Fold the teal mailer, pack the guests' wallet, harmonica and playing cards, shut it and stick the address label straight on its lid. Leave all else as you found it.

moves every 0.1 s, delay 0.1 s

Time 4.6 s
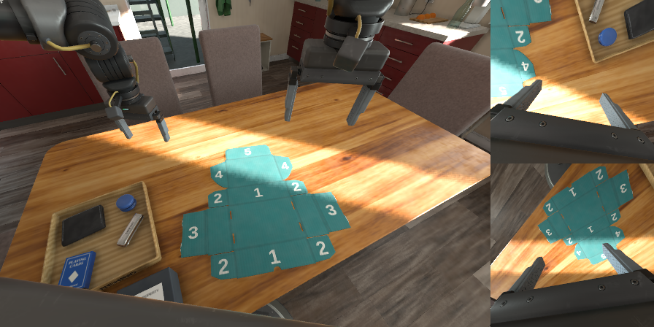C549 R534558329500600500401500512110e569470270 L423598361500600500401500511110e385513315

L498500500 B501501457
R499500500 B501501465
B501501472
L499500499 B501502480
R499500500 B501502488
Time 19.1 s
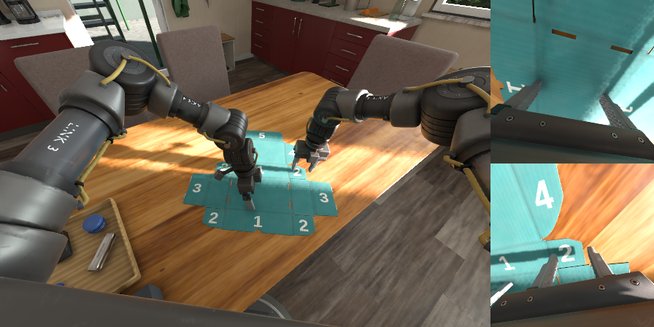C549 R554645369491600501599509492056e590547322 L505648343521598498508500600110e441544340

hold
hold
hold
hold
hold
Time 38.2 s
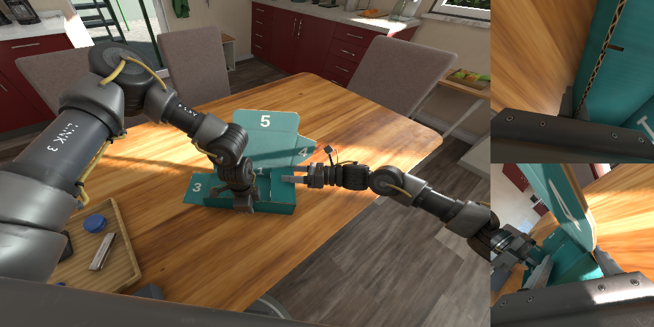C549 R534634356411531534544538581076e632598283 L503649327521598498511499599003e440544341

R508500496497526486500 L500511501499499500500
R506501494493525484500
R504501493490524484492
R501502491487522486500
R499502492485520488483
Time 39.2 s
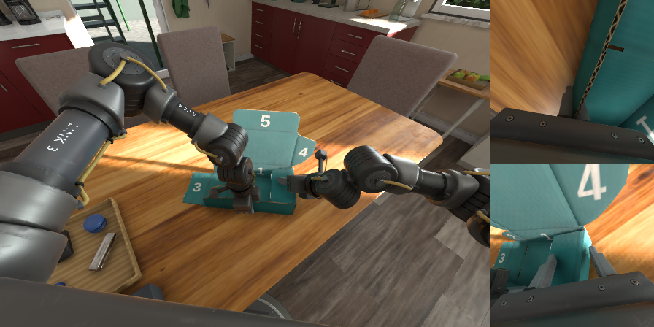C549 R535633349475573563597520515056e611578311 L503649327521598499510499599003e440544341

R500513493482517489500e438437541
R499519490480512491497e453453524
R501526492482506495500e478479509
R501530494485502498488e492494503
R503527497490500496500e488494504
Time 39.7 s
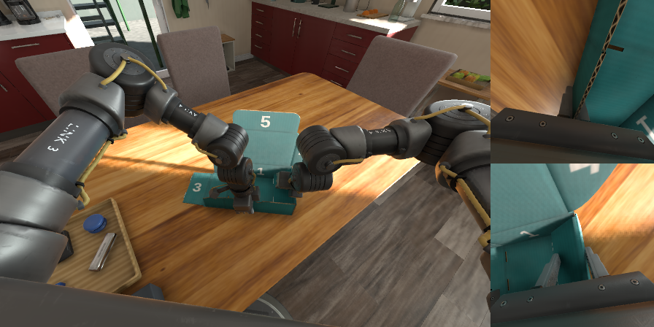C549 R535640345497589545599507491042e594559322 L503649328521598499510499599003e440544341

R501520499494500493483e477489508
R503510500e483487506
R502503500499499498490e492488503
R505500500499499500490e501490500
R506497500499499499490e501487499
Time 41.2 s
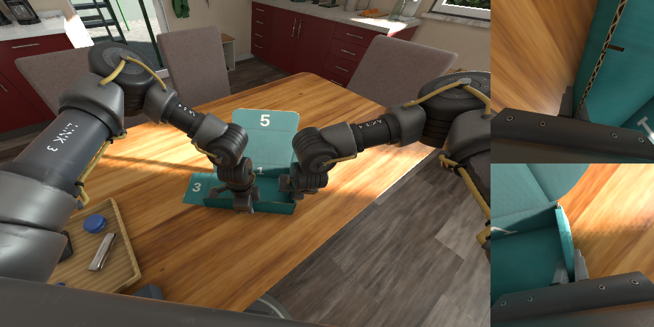C549 R539644344504592539600500490009e587549323 L503649327521598499510499599003e440544340

R498503500
R498507500
R499512500
R499517500
R499521500
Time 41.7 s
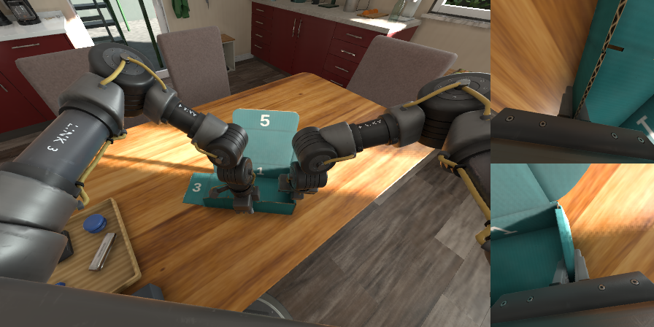C549 R539644345505592539600499490010e588550324 L503649328521598499510499599003e440545341

R499524500499499500504
R500522500
R500517501
hold
hold
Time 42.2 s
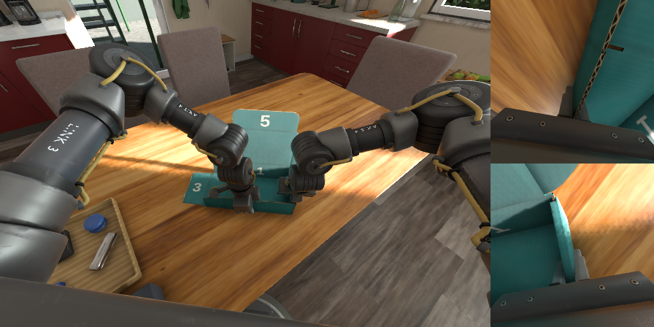C549 R539648344505593537599499490010e588553324 L503649328521598499510499599003e441545341

R500514502502498500490 L498502501498500500518
R500513503 L493494502
R500512503 L475492504498499498500e467491500
R500511503503499500500 L454491507499497495519e440492498
L443495510499494493500e424498494
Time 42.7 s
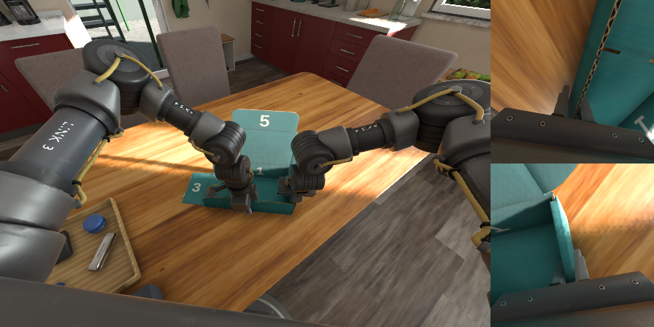C549 R538648344504593536600500490009e587553324 L497646328522598498509500600025e429542340

L444497511499492493514e419507488
L449497514499491493500e424508483
L454498517500491494521e434508480
L465497524500489496500e451509482
L476499530500487499526e467512487
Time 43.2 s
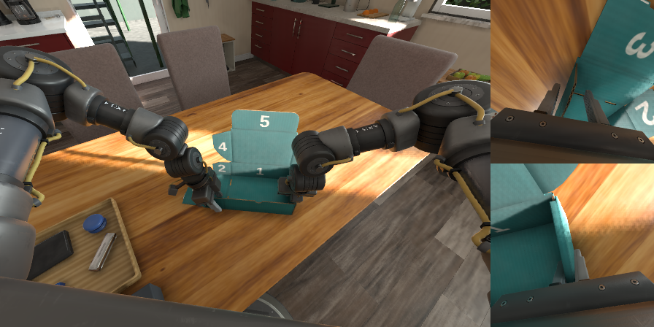C549 R539648344504593536600499491009e588553323 L472644334533594502496499600060e396545333

L487499537499487500500e486507494
L495500541499488501526
L501499545500493501500
L507499544501500501512
L513500530501512499500
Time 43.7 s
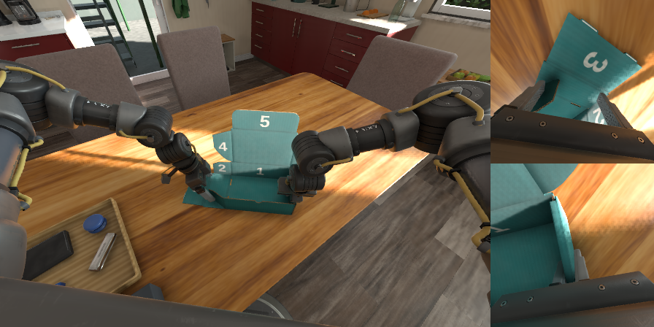C549 R539648344504593536600499490009e588553323 L467643352532595507479500598106e395547332

L516501512500520498489
L518501496500518498500
L518500488500510498468
L519501485500503498500
L518502485499501498467e509500503
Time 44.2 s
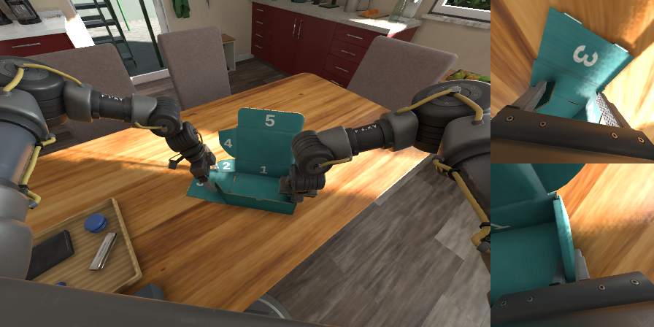C549 R541648344507593535599498486010e587552324 L471643355533594502495499600081e399547334

L520503486499503499500
L524504487499507499475
L531503489499510499500
L534502491499511499509
L533501494500508499500
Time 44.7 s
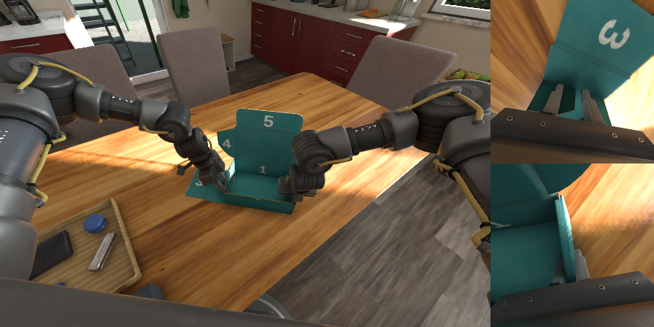C549 R540648344506593535599498489010e588552323 L482643348533594499503500600035e408547337

L529501497500505499534
L521501498
L513501499500501499540
L509501500500500500533
L507501500
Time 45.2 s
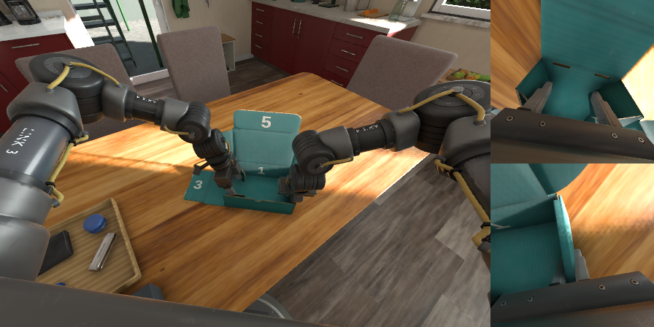C549 R539648344504593536600499491010e588552323 L492643347534594497510500600082e415548339

L505501500
L503501500
hold
hold
hold
L482500503500500500490e482495496
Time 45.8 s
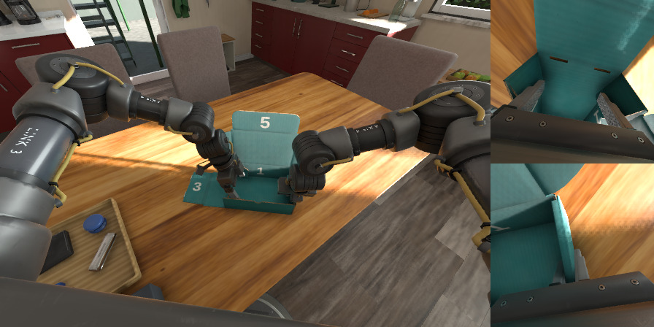C549 R539648344504593536600499491009e588553323 L494643347534594497510500600101e417548339

L462498505500500500490e464493491
L446496507500499500490e451491486
L445495506500502499460e450492483
L453496505506513497460e455494482
L463497505513525495460
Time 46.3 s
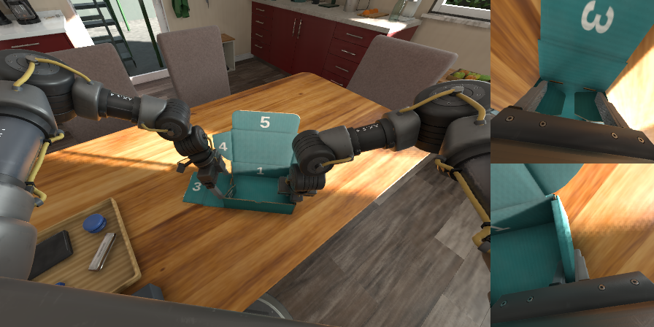C549 R539648344504593536600499491009e589552323 L477641348534594497510499599088e402545335

L468497505517532493460
L468498505518534492460
L468498504518534492460e457510474
L469498504518534492470e459511473
L470501504518534492500e466511475
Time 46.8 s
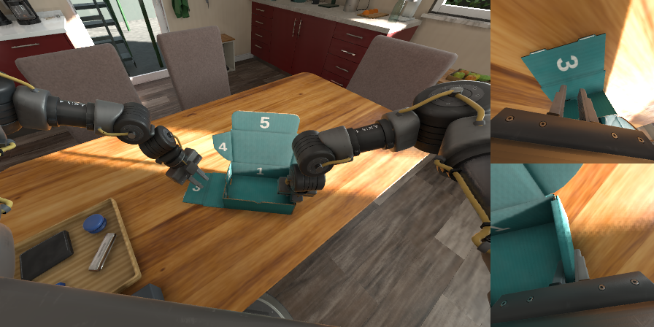C549 R539648344504593536600500491009e588553323 L458639350546589502557469576008e377547321

L470504504518534492500e471515476
L471508504519535492500e476515479
L472511505519534492500e481514483
L473514505518534493500e487516488
L474514504517532493500e490514492
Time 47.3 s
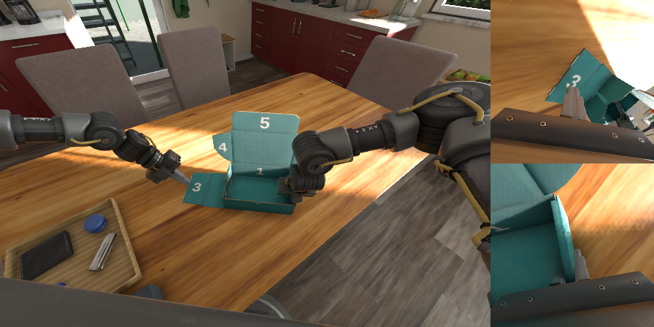C549 R539648344504593536600499491009e588553323 L444642351558581499580443520000e366554312

R501510502 L483509502511521495500
L493504502506509498500
L500503501501502500500
hold
hold
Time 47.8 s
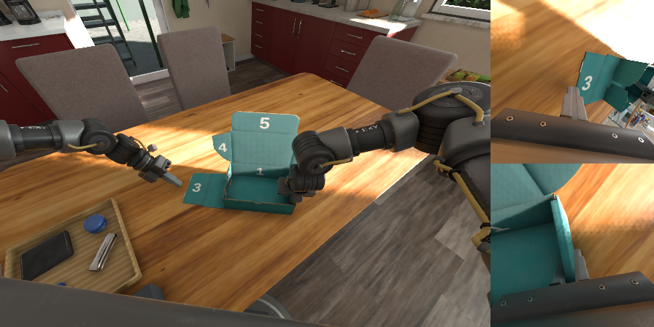C549 R539648344504593536600500491009e588553323 L438646352561579494578438493000e365556311

hold
hold
hold
L502501502
hold
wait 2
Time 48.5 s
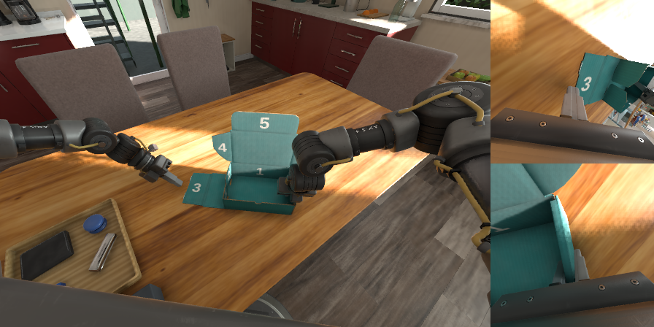C549 R539648344504593536600500491009e588553323 L438646352561579494578438493000e365556311

R501502503 L502503501
R500493504 L504505502
R500486504 L505507502
R499483501 L506506501
R499487499 L510503499
R500496499 L517500499
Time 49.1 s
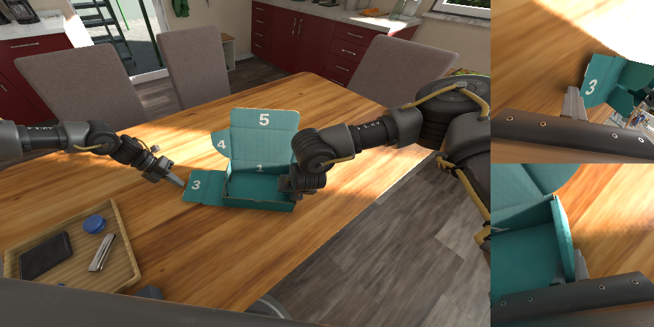C549 R538644344504592539600499491009e587550322 L439648352561579494578438493000e366557311

R500506500 L519495498500500496500
R501513501 L517489498500500493510
R496518500 L519483498503497491509
R495519499 L521480498507494492529
R499514499 L522480497510491495500
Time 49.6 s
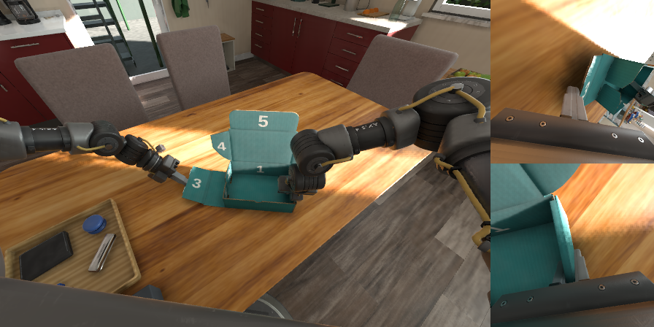C549 R538648344504592538600499491009e588553323 L448644351568574497573432493008e365559310

R500511500 L524479498511489497540
L529478497511488498535
R499510501 L537476497512489498532
L539478497512490500500e509496511
L540481497512490502507
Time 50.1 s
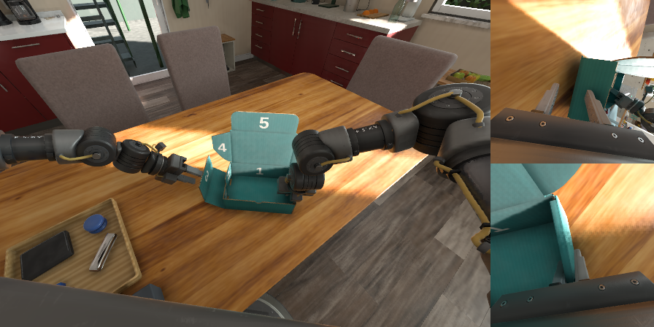C549 R538648344504593536600499492009e589554323 L459634351569569520572431494058e362559308

L542486496510491504500
L544492497509492505500
L543501497508494505500
L539509498506496504507
L531514499503499509500e554493533
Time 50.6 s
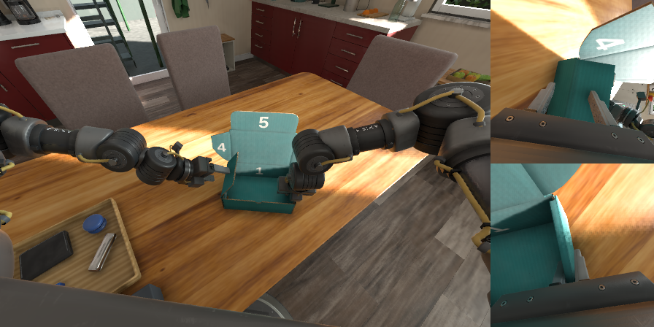C549 R538648344503593536600499492009e588553323 L481628348560568543577437493070e381559325

L522516501501500516497e566475536
L513515502501501524500e582458535
L506515503501501528491e590454527
L502518505499502530500e592462518
L500521506497502528487e581475509
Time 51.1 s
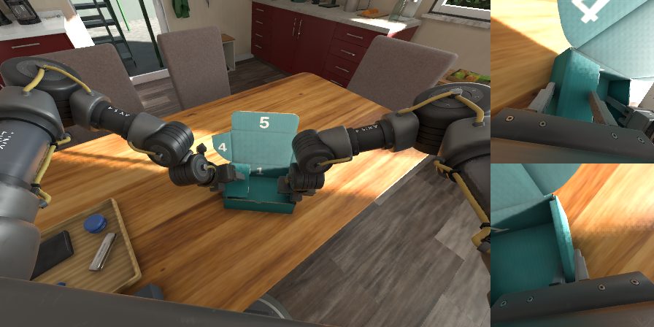C549 R539648345504593536600499491009e589553323 L488634349535582545593465491062e419542339

L497526506494501522500
L497531504493501514484
L495528503495500510500
L498521502498500509483
L496510502499500507500
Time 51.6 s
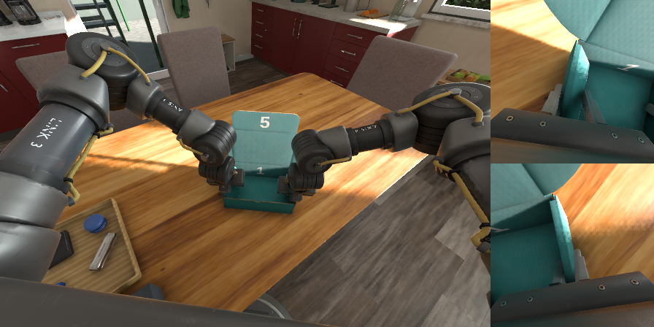C549 R539648344504593536600499490009e589553323 L486644350507592539599496491032e439541340

L497504502499500502490
L495501502499500500490
L493498502499500500490
L493498502499500501490
L495498502499500502490
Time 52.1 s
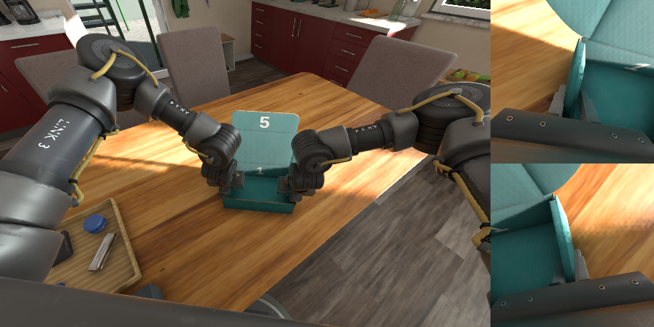C549 R538648344504593536600500491009e588553323 L484644350505592539600498490022e436541340

L497500503500500502490
L498500503500500502491
L499501502500500501492
L499501502500500501493
L500501502500500501494
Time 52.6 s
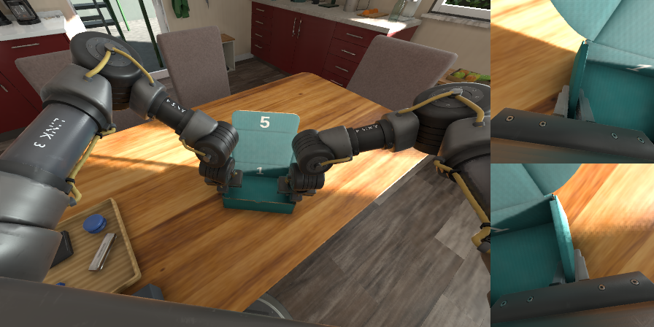C549 R539648344504593536600500490009e588553323 L483644350504592539600499490013e436540340

L500500502500500501495
L502500501500500501495
L501503501500500500497
L501508501
L501512501
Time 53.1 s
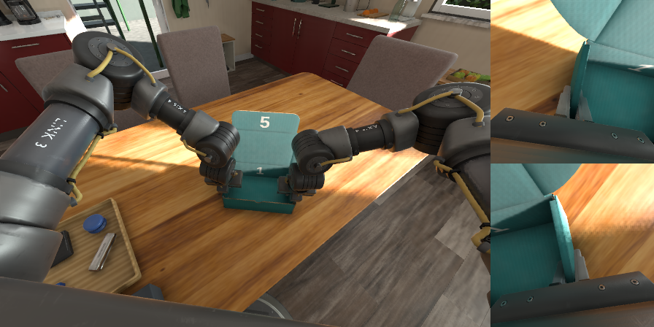C549 R539648344504593535600499490009e588553323 L482644350503592539600500490009e436541340

L501517501
L500521501499500500504
L500524501
L500521502
L500517502
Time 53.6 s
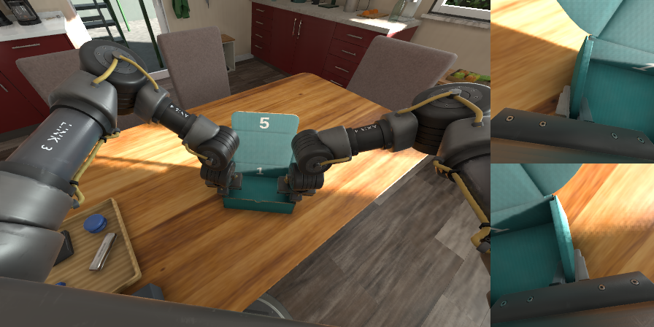C549 R539648345504593536600499490009e588554324 L482647351503592539600501490010e436544341

hold
hold
R499504502 L500508503502500499490
R499498501 L500500503
R500489498504500500500e496488501 L501491501e503489498
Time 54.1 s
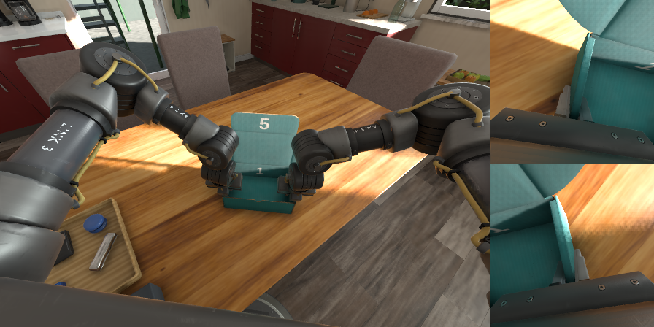C549 R539648344504593536600499490009e588553323 L482648350503593537600500490009e436544341

R500482495503501500500 L502483499502501500500
R500483493 L502484496
L501492497
hold
hold
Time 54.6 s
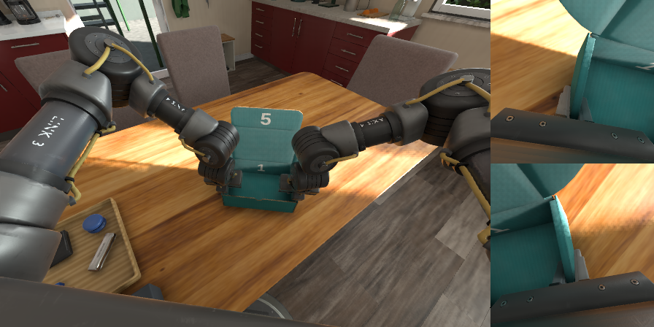C549 R539642343505592538599500489009e587548323 L483642349504592540599500489009e437539339

hold
B496500500
B485500500
B469500500
B454500500
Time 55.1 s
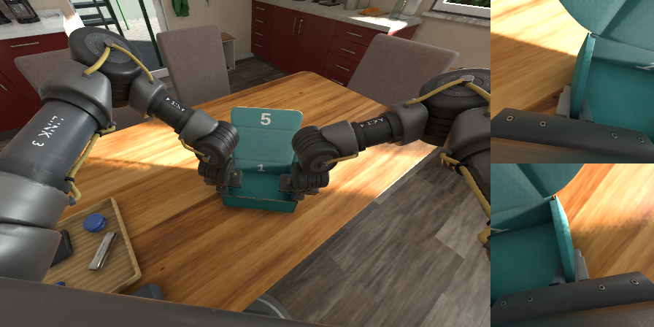C549 R539643342505593538599500489009e587548319 L483643348504592539599500489009e436539335

B445500500
B442500500
B445500500
B453500500
B466500500
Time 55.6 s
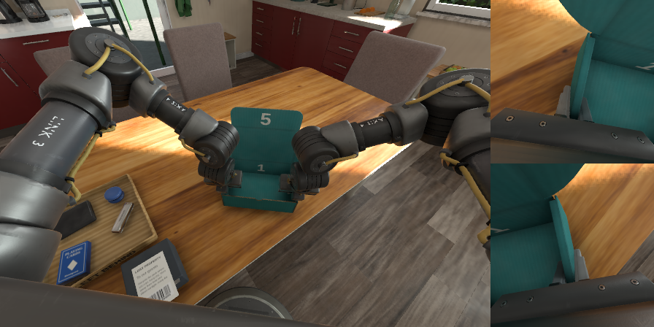C549 R539642343505592538599500489009e587548321 L483642349504592540599500489009e436539337

B484500500
B496500495
R500503503500499500500 B501500483
B501500468
L502499499 B501500454
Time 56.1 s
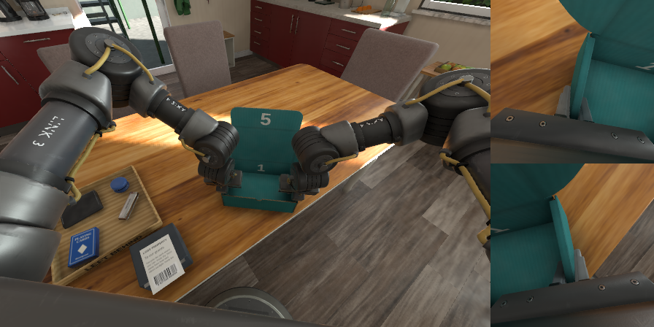C549 R539643342505592538599499489009e589548320 L483643349504592539599500489009e439539339

R502498497 L503498498500500500500 B500500442
B500500432
B500500426
B500500423
B500500423
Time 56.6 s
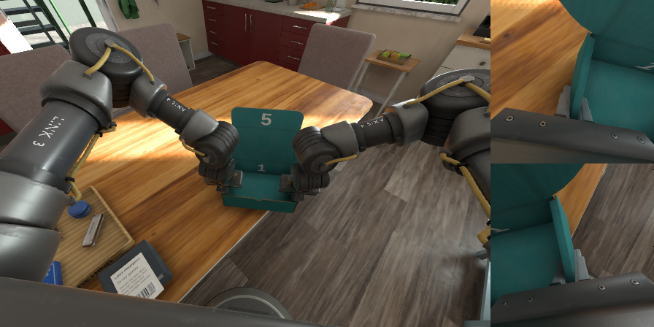C549 R539643342505592538599500488009e590548320 L483643349504592539599500488009e440539340

R500499498 L501499499 B500500425
B500500430
B500500438
B500500449
L499500500 B500500462
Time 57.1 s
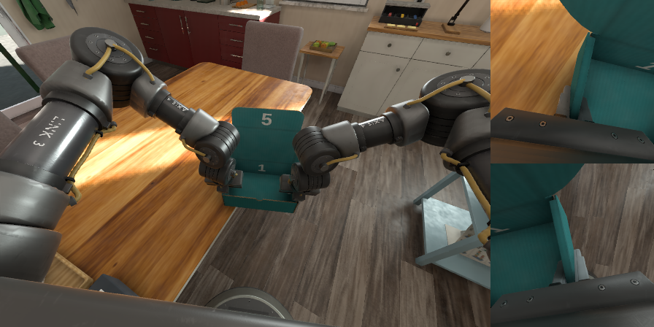C549 R539643342505592538599500488009e589548321 L483642349504592539599500488009e439539340

R497499500 B500500477
L498500500
R496500500 L497501500499499500500 B506500499
B515500501
L500501501 B527500500
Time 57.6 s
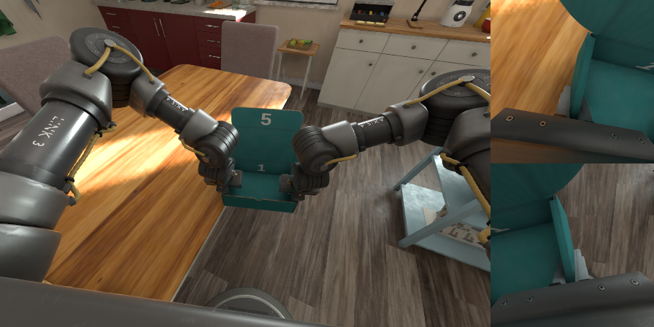C549 R539642343505592538599500488009e587548323 L483642349504592540599500488009e437539340

B537500500
B546500500
B554500500
B561500500
B566500500
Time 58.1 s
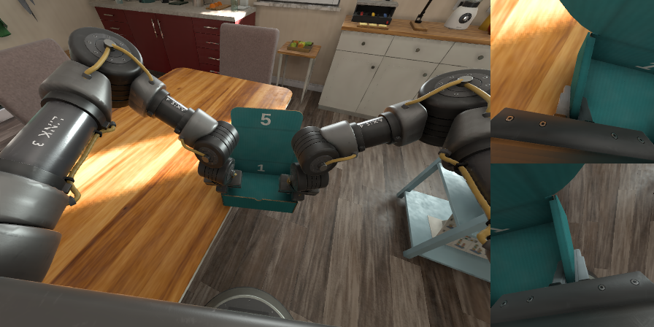C549 R539642343505592538599500488009e588548327 L483642349504592540599500488009e437539343

B569500500
B571500500
B572500500
B570500500
B568500500
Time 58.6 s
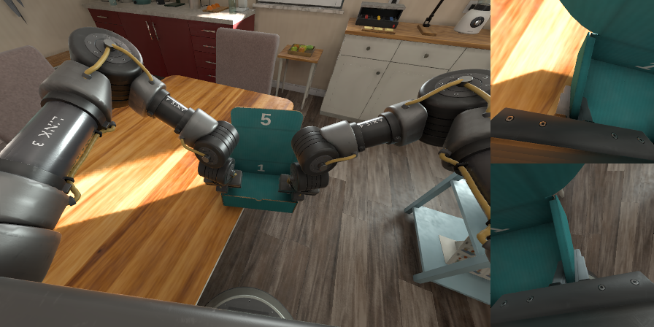C549 R539643342505592538599500488009e587548322 L483642349504592539599500488009e436539339

B562500500
B556500500
B549500500
B540500500
B530500500
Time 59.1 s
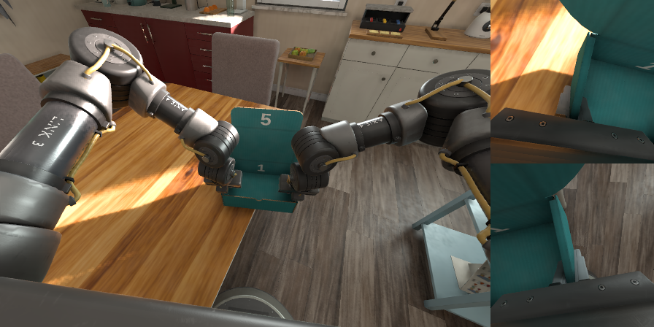C549 R539643342505592538599500488009e587548322 L483643349504592539599500488009e436539338

B519500500
B509500501
B502500503
B499500509
B499500517
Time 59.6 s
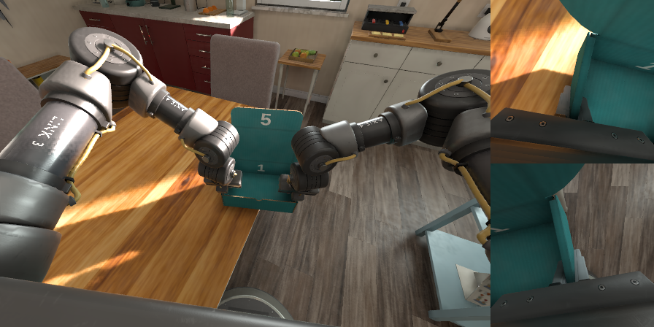C549 R539643342505592538599500488009e587548323 L483642349504592539599500488009e436539339

B500500526
B500500533
R498499500 L499500500 B500500540
B500500546
B500500553
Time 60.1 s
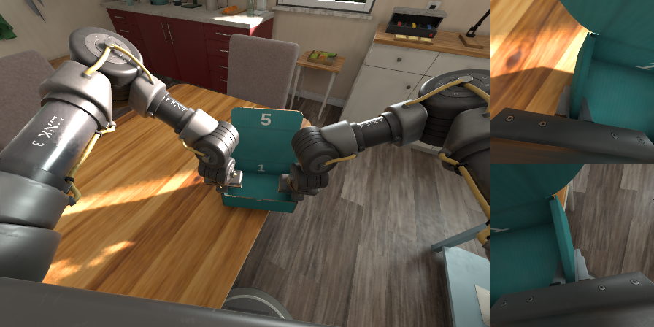C549 R539643342505592538599500488009e587548322 L482642349504592539599500488009e436539339

B500500559
R498500500 B500500564
L499500500 B500500569
B500500574
B500500578
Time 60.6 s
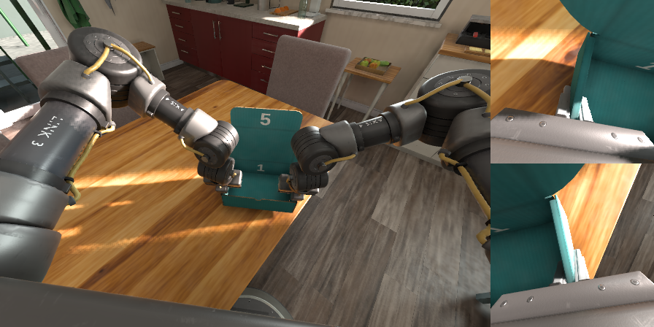C549 R538643342505592538599500489009e584548325 L482642349504592539599500489009e433539337

B500500582
B500500585
B500500586
B500500588
B500500589
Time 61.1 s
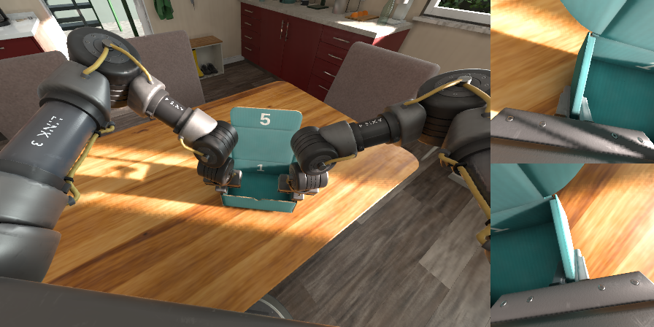C549 R538643342505592538599500489009e583548325 L482642349504592539599500489009e432539337

B500500588
B500500588
B500500587
B500500585
B500500581
